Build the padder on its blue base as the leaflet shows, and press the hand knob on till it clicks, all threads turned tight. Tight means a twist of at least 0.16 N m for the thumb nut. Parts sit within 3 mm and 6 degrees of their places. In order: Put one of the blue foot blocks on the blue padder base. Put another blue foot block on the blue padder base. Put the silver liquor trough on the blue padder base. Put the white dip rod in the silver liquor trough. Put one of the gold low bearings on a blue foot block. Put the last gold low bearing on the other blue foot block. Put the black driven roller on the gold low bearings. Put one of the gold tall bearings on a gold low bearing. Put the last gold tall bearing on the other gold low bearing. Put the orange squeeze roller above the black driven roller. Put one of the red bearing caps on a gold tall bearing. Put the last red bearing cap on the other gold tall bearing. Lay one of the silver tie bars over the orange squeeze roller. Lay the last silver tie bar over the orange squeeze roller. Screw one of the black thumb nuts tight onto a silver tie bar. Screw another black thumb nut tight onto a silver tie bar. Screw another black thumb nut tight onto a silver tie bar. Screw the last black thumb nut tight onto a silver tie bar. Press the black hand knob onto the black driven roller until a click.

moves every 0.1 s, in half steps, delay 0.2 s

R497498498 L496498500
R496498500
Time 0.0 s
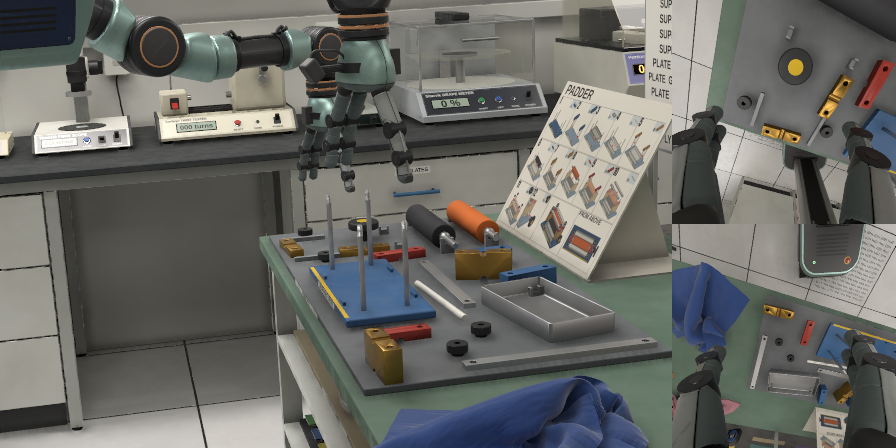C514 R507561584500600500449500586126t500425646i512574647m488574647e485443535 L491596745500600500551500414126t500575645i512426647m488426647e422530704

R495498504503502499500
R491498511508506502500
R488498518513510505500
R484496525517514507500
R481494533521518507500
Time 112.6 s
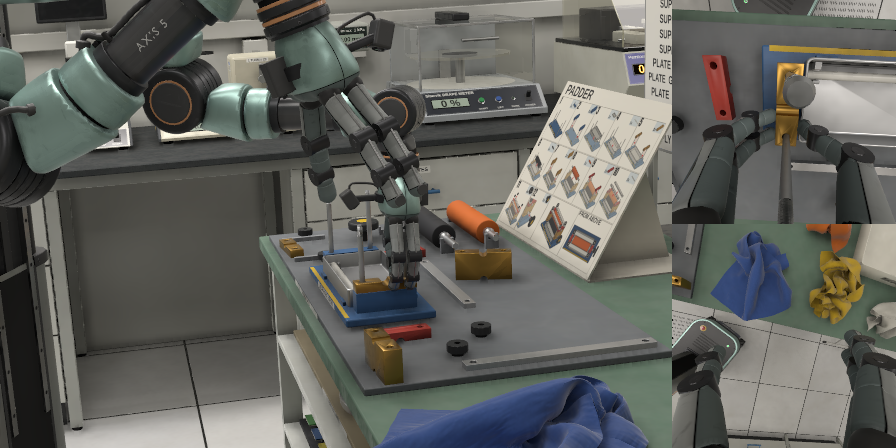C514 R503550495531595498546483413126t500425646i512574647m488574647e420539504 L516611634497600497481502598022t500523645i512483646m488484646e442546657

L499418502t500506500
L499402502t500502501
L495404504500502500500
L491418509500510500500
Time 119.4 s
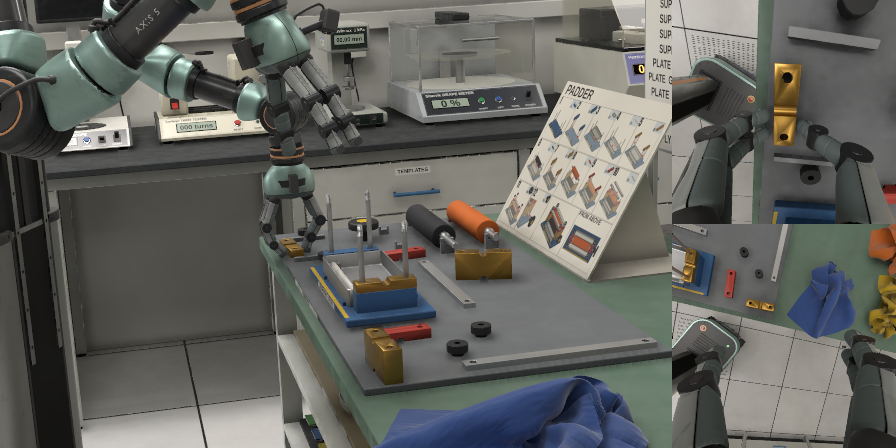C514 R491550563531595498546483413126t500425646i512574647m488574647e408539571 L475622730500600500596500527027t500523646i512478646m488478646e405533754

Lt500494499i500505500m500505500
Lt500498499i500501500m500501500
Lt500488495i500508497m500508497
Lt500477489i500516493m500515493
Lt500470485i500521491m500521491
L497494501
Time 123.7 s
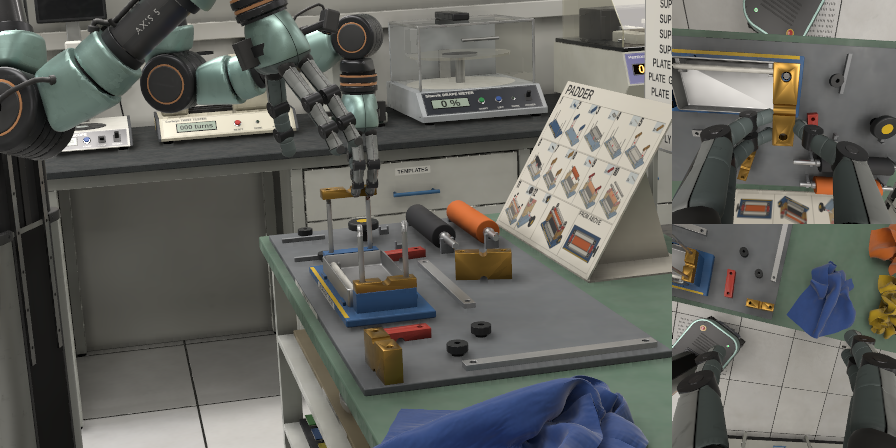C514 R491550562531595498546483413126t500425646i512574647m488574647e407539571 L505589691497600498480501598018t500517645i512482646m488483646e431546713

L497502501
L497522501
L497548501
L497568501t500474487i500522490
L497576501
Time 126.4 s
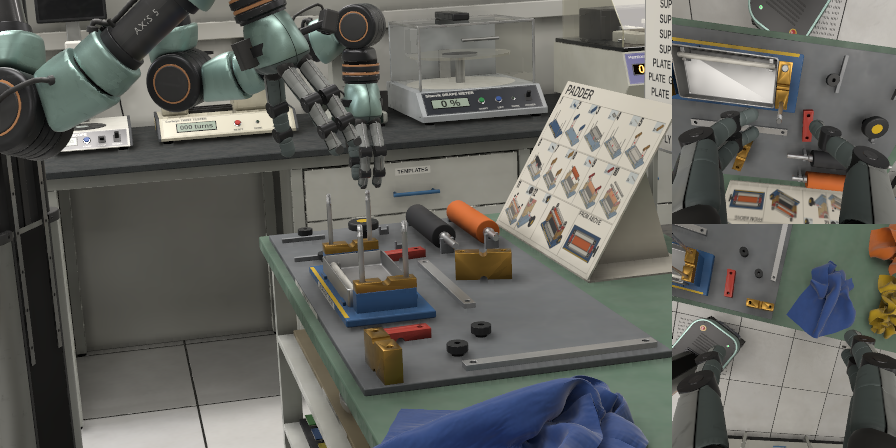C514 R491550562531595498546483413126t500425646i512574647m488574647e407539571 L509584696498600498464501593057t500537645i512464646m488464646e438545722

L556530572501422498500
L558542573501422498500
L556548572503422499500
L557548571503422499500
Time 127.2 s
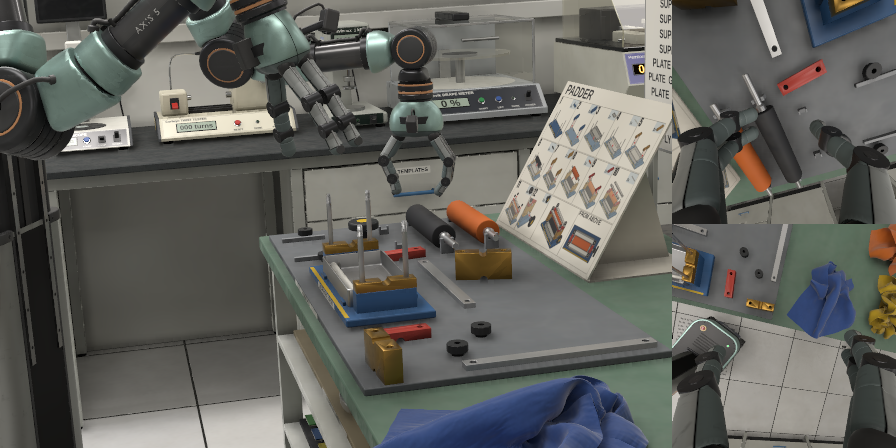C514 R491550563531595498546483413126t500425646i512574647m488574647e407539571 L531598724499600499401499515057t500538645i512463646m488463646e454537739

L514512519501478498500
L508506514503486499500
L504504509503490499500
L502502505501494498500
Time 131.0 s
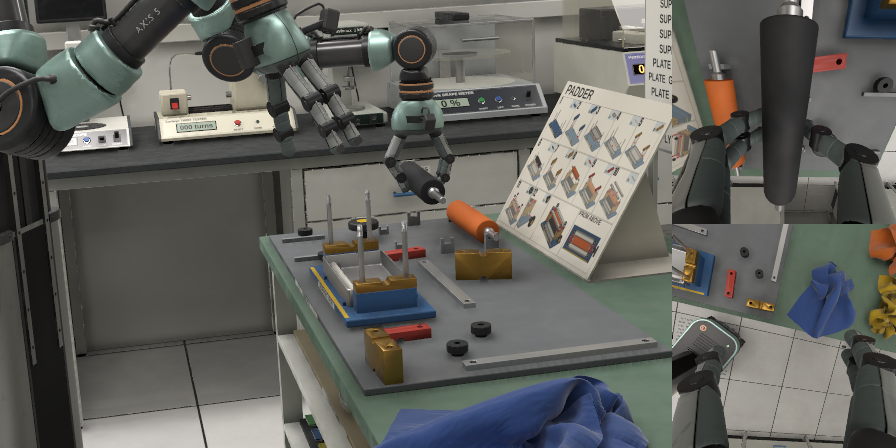C514 R491550563531595498546483413126t500425646i512574647m488574647e407539571 L531596729500600500401500484035t500526645i512474646m488474646e452536744

L466446405500506500500
L464452404499506502500
L464458400499508502500
L467466404500508500500
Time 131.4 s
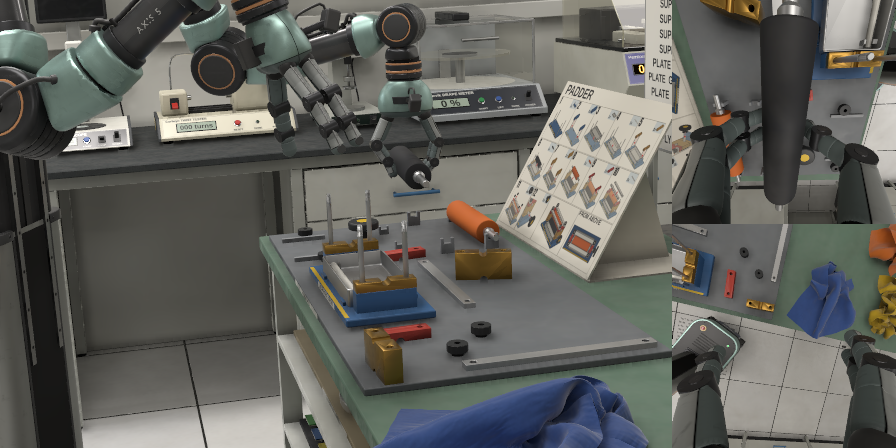C514 R491550563531595498546483413126t500425646i512574647m488574647e407539571 L525586710501600500401501489035t500526645i512474646m488474646e448541732

L472474418500506500500
L479480440500504500500
L487486470
hold
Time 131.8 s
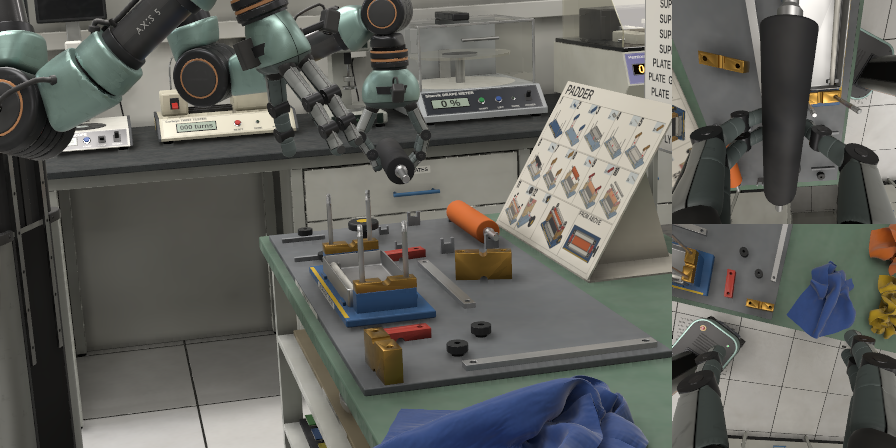C514 R491550562531595498546483413126t500425646i512574647m488574647e407539571 L518580690500600500400500494035t500526645i512474646m488474646e444544711

L496494503
hold
hold
B502493502
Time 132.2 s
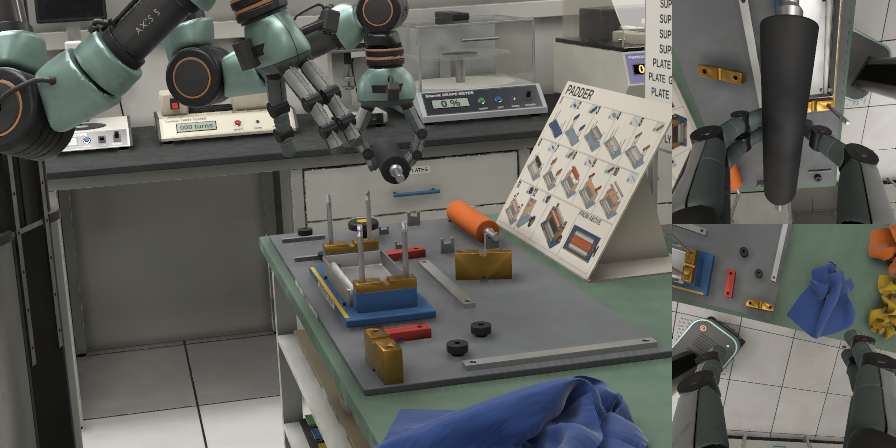C514 R491550563531595498546483413126t500425646i512574647m488574647e407539571 L517579686500600500400500495035t500526645i512474646m488474646e443544706

B506482506
B510469511
B514458515
B517449518
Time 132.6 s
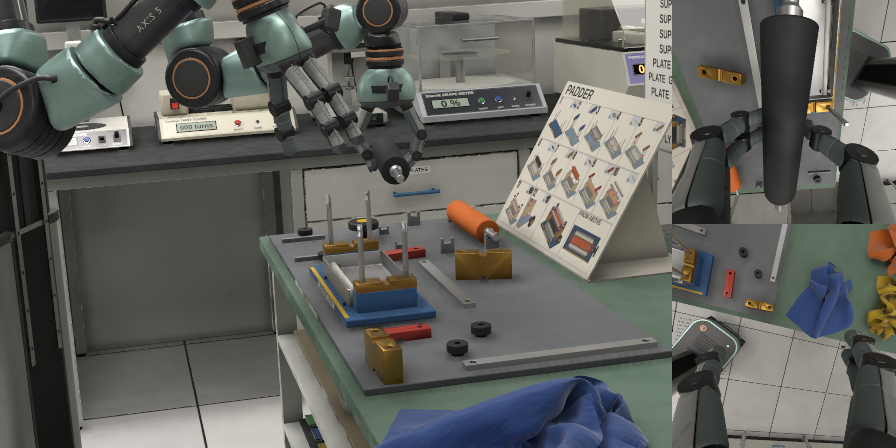C514 R492550562531595498546483413126t500425646i512574647m488574647e408539568 L517579685500600499400500494035t500526645i512474646m488474646e443544703

B520441520
B520440521
B521440521
B520443520
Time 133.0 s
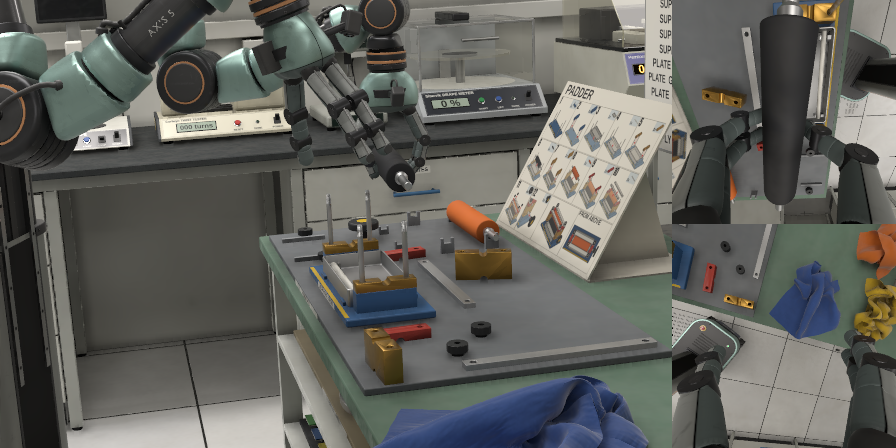C514 R499550543531595500551483415126t500425646i512574647m488574647e414539547 L517579668500600500401500489035t500526645i512474646m488474646e442544684

B518448518
B514457515
B511468512
B507479508
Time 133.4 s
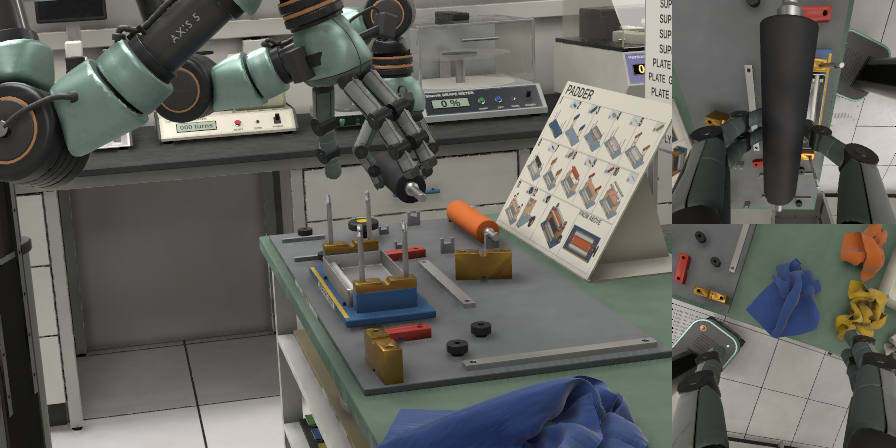C514 R507550524531595502556483418126t500425646i512574647m488574647e423539523 L518579649500600500401500484035t500526645i512474646m488474646e442544661

hold
hold
hold
hold
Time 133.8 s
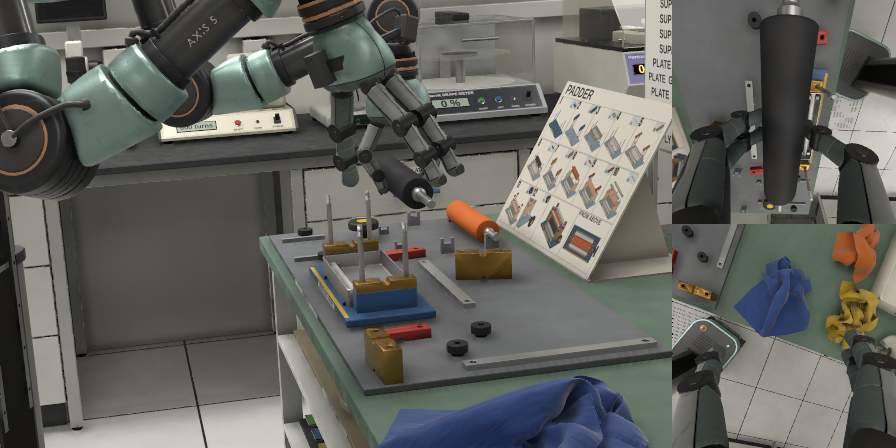C514 R511551516531595503558484420126t500425646i512574647m488574647e427539514 L519579642500600500402500481035t500526645i512474646m488474646e443544652

hold
hold
hold
hold
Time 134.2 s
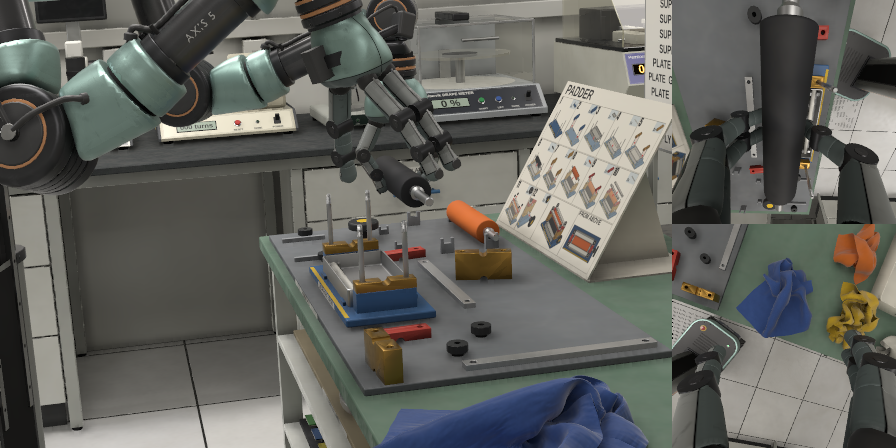C514 R511550518531595502557483420126t500425646i512574647m488574647e426539514 L519579644500600500402500481035t500526645i512474646m488474646e443544653

hold
hold
L497496501
L499508497
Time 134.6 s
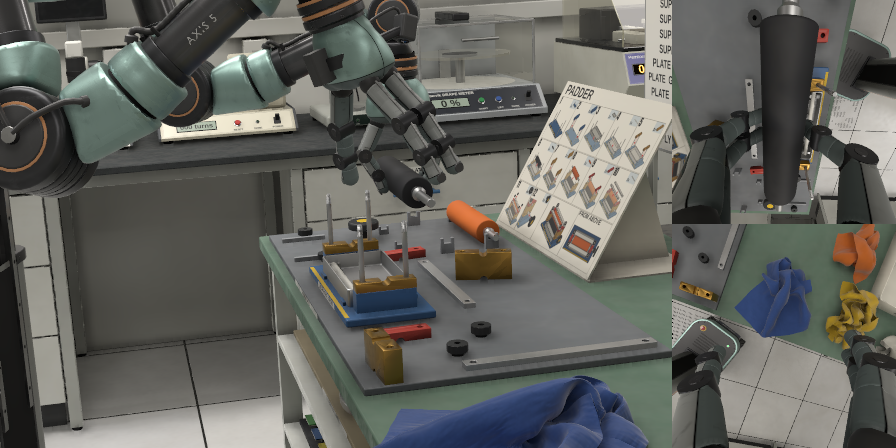C514 R511550517531595503557483420126t500425646i512574647m488574647e426539514 L519579643500600500402500481035t500526645i512474646m488474646e443544652

L500518496
L499514497
hold
hold
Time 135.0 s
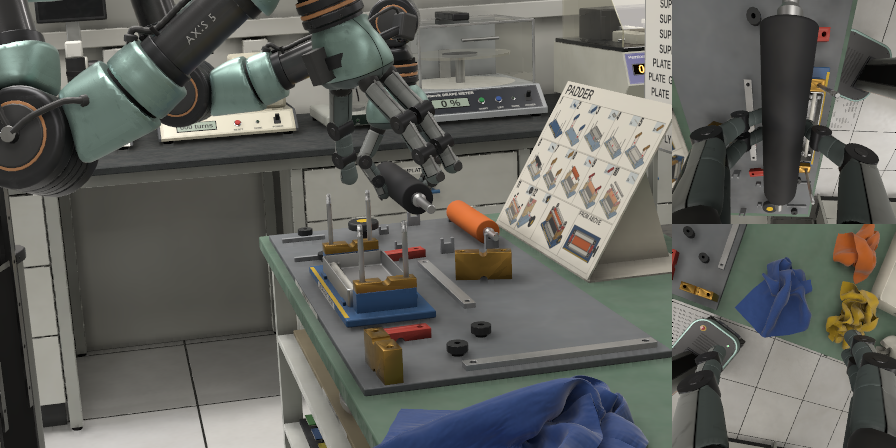C514 R511550517531595503557483420126t500425646i512574647m488574647e427539514 L519583642500600500402500481035t500526645i512474646m488474646e442544652

L497492501
hold
hold
hold
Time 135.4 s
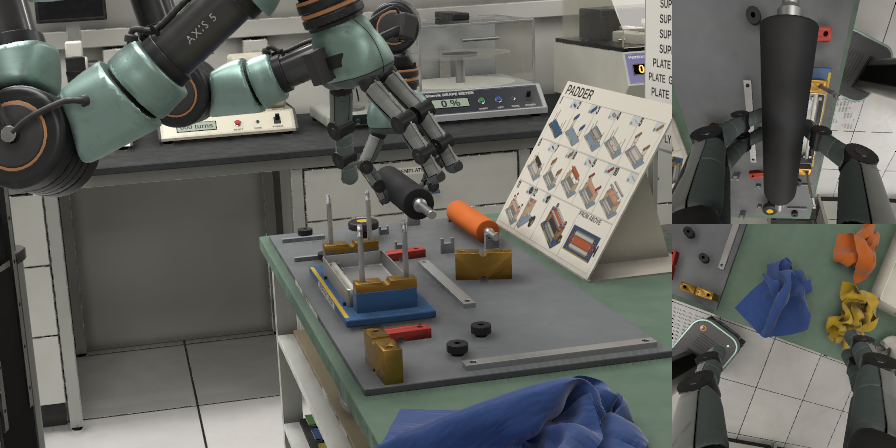C514 R511550517531595503557483420126t500425646i512574647m488574647e426539514 L519583643500600500402500481035t500526645i512474646m488474646e442544652

L482496524
L462500552
L444504576500498500500
L437506584
L450520566
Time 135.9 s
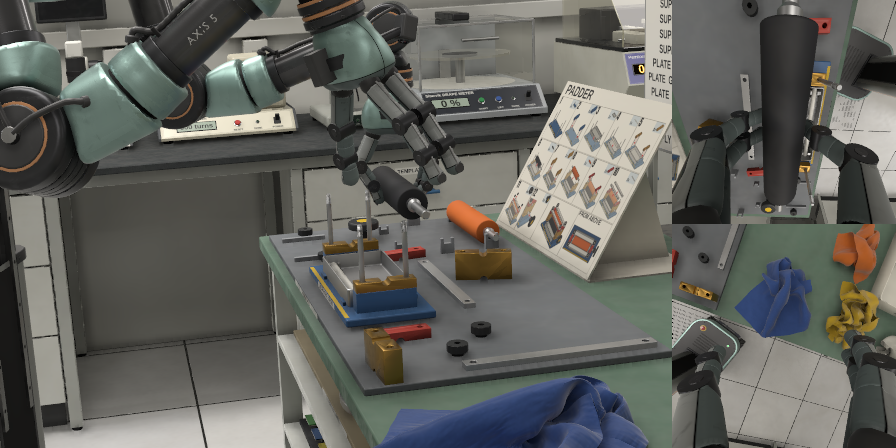C514 R511550517531595503557483420126t500425646i512574647m488574647e426539514 L516584647500600500402500481035t500526645i512474646m488474646e439545658

L468540542
L485570519
L495586504
L497578498
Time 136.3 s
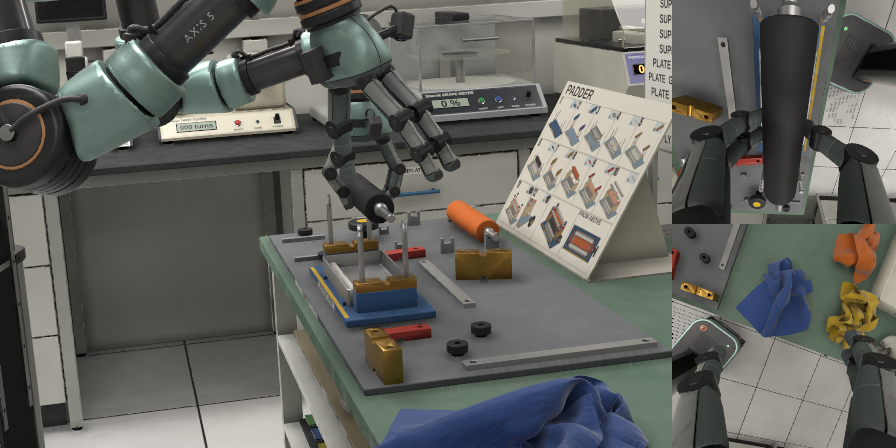C514 R511550518531595502557483420126t500425646i512574647m488574647e426539514 L506590661500600499402500480035t500526645i512474646m488474646e428545675

L497556498
L496538500
L497524501
L497516501
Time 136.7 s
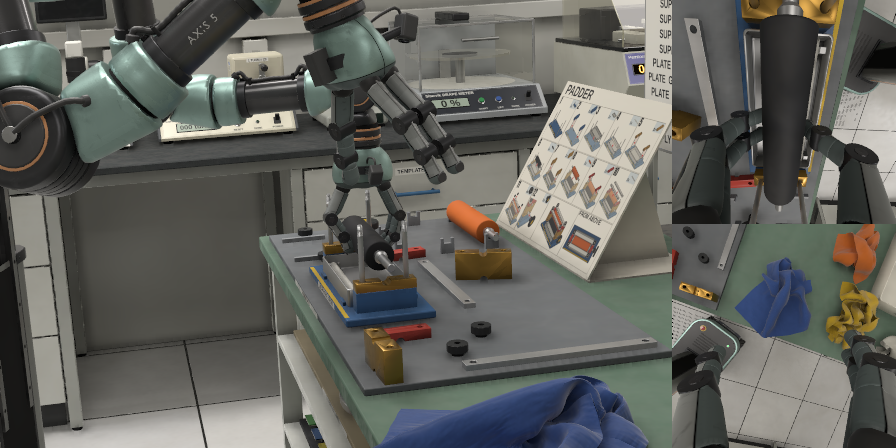C514 R511550517531595503557483420126t500425646i512574647m488574647e427539514 L505607661499600500402499480035t500526645i512474646m488474646e426545673

L498510499
L498504499
hold
hold
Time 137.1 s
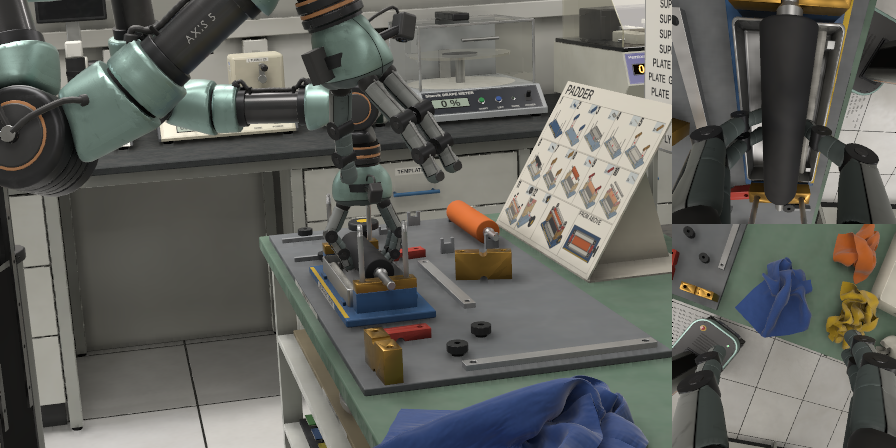C514 R511550517531595503557483420126t500425646i512574647m488574647e427539514 L505613662500600500402500480035t500526645i512474646m488474646e427545672

L498500499t500483495i500514496m500514496
L498498499t500494499i500505499m500505499
Lt500501500i500499500m500499500
L498492499t500502500i500498500m500498500
L498472499t500503500i500497500m500497500
L497452501t500503500i500496500m500496500
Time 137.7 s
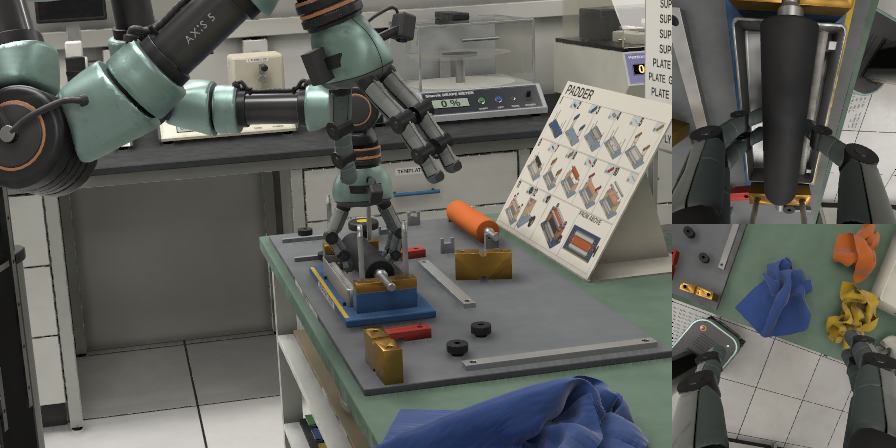C514 R511550517531595503557483420126t500425646i512574647m488574647e427539514 L505613662500600500402500480037t500527645i512473646m488473646e427545672

L496444500t500507500i500493500m500493500
L495450502i500494500m500494500
L497470501t500504500i500496500m500496500
L499488502
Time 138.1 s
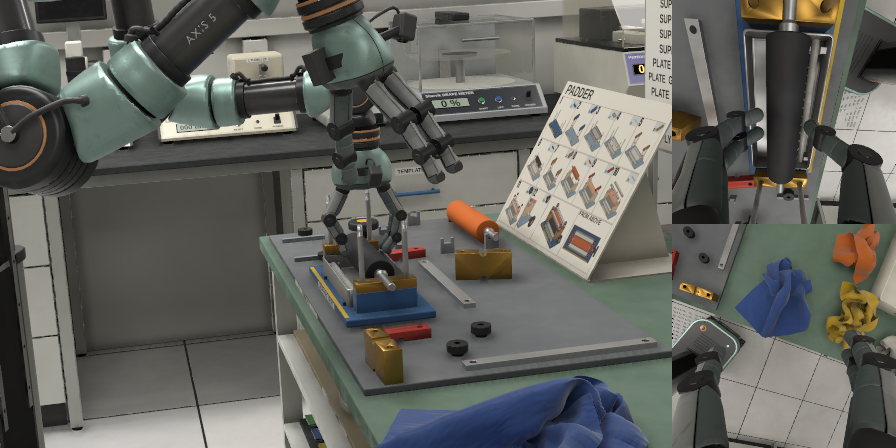C514 R511550517531595503557483420126t500425646i512574647m488574647e427539514 L505604661500600500402500480046t500532645i512469647m488469647e426545673

hold
hold
L515492502500486500500t500496500i500504500m500504500
L532484504500468500500t500495500i500505500m500505500
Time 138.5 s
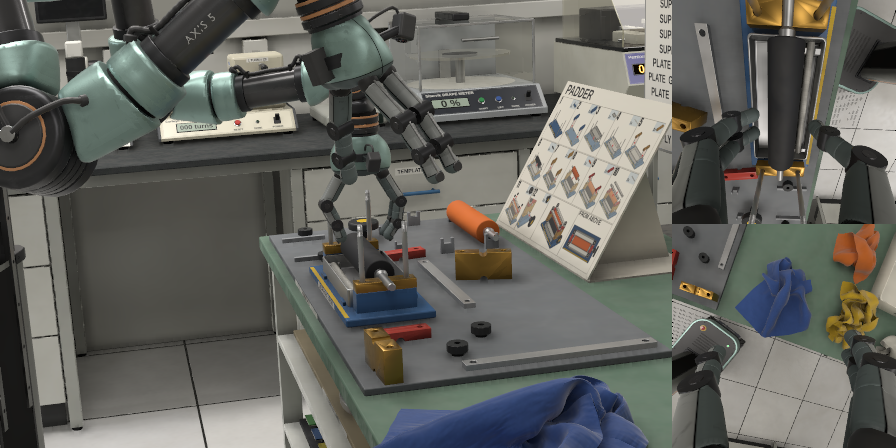C514 R511550517531595503557483420126t500425646i512574647m488574647e427539514 L505601661500600500402500480053t500536645i512465646m488465646e426545674

L553486507500450500500t500495500
L566494509500440500500t500499500i500501500m500501500
L572498510500434500500t500492498i500506499m500506499
L572498510501432498500t500498500i500503500m500503500
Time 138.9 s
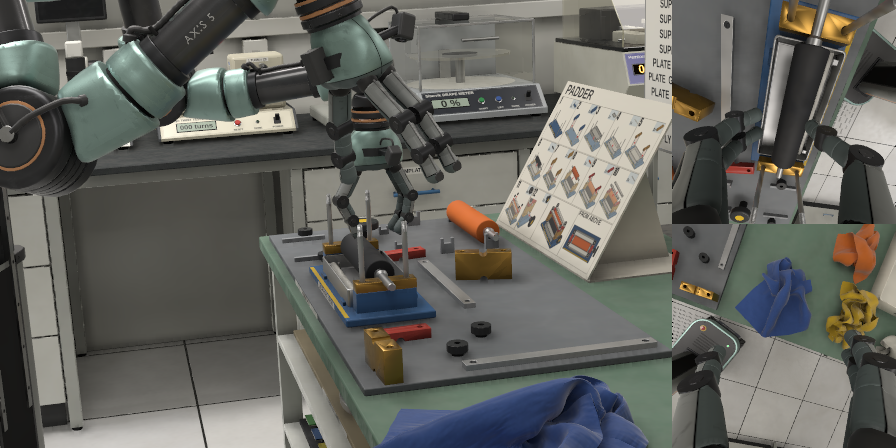C514 R511550517531595503557483420126t500425646i512574647m488574647e427539514 L514599662500600500411500455045t500531646i512469647m488469647e437544673

L569498511501430498500t500493498i500506499m500505499
L569500511501432498500t500502501i500500501m500500501
L570502509500432500500
L567504508500436500500
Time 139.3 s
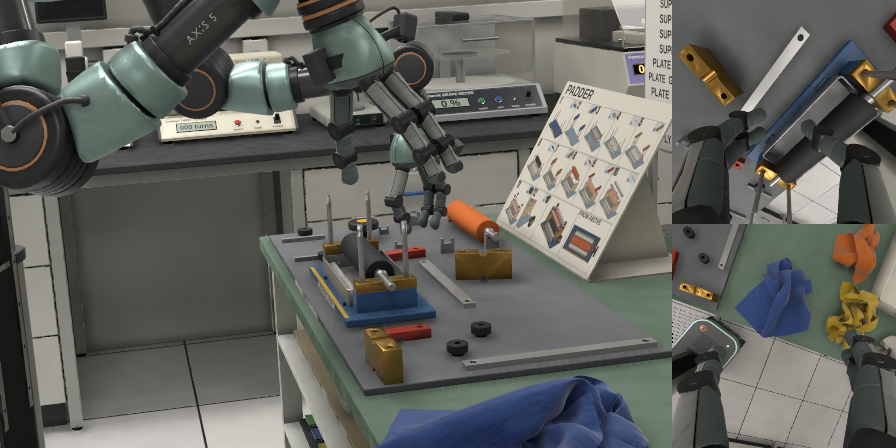C514 R511550517531595503557483420126t500425646i512574647m488574647e427539514 L527599664500600500438500422037t500527645i512473646m488473646e448542672

L553504507501448498500i500499500
L540502506501460498500
L521500503499478497500
hold
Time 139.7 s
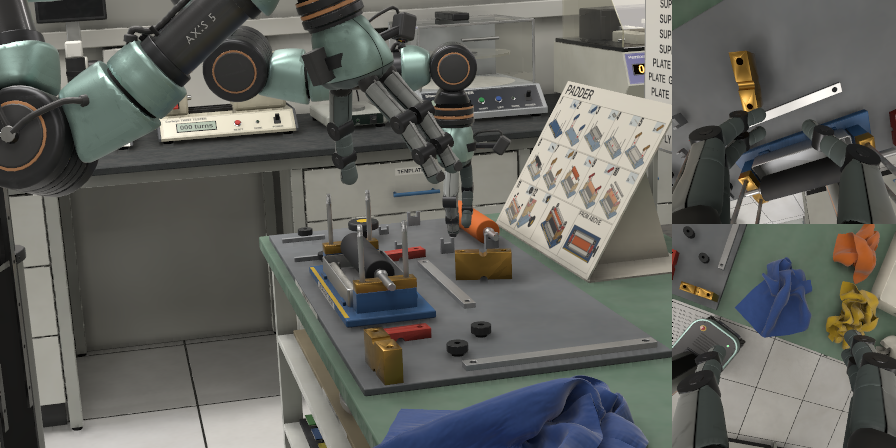C514 R511550517531595503557483420126t500425646i512574647m488574647e427539514 L541600666499600500479500402040t500529646i512472647m488472647e462536670

hold
hold
L497498501 B501501500
B505508501
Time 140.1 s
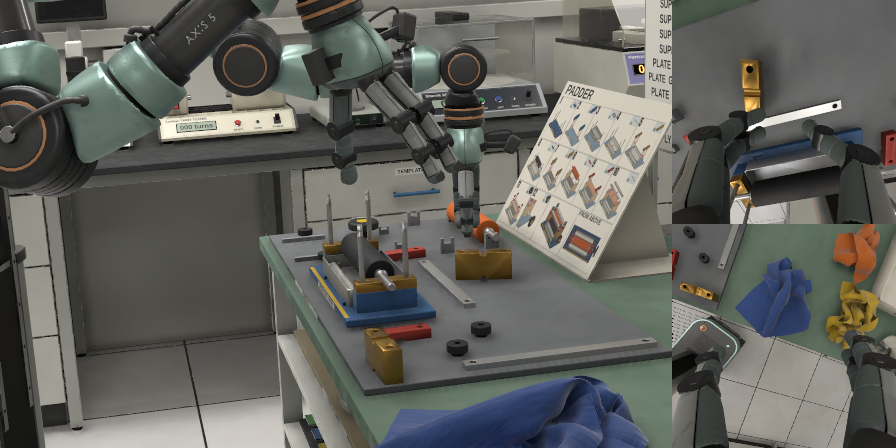C514 R511550517531595503557483420126t500425646i512574647m488574647e426539514 L544601667500600500489500401040t500529646i512472647m488472647e465534670

B513519503
B519527505
B518526505
B511516503
